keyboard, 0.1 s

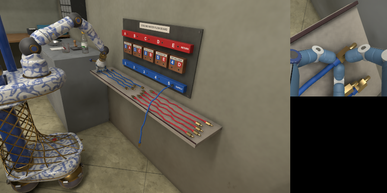R -409 549 1543, -34 86 38, 34 -26 90, 16, tips 0 -14 132, 17 10 130, -12 8 132. Base. Camera 1314, 2 46 89, 100 -4 0

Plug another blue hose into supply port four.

> r13 s2 i1 x15
